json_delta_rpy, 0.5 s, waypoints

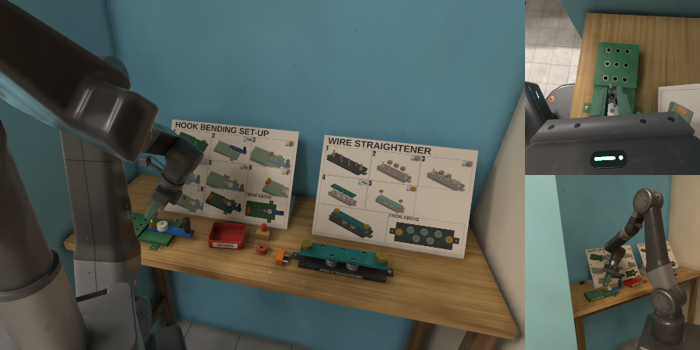R 438 -116 73, 25 49 -84, 89 -45 0, 15. Base. Camera -418 -97 659, 80 -35 -50, -39 -92 1

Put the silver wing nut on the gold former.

{"arm": {"position": {"x": 0.0, "y": 0.0, "z": -10.0}, "rotation": {"roll": -0.5, "pitch": 0.2, "yaw": 0.6}, "grip": 0.00}, "base": {"forward": 0.1, "left": 0.1, "turn_left": 0.0}}
